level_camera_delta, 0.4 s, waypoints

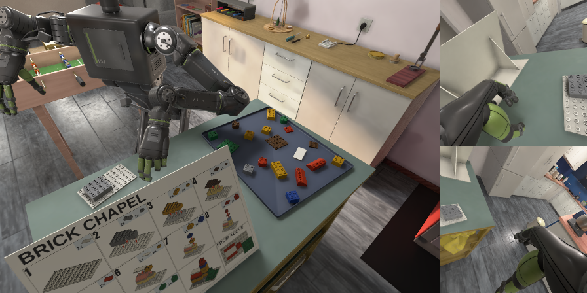R -594 400 627, 0 100 0, -22 0 -98, 96, tips 15 -12 123, 21 106 124, 4 106 125, -13 107 122, -28 104 102. L -208 535 463, -15 98 -12, 3 13 99, 41, tips 15 -19 125, 24 -75 125, 6 -75 125, -10 -40 66, -21 -40 59. Base. Camera 626, 1 69 73, 100 -1 0

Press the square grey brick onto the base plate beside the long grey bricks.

R500500500500500500500 L618504528507449495502t500501500i500500500m500499500r500500501l500500500
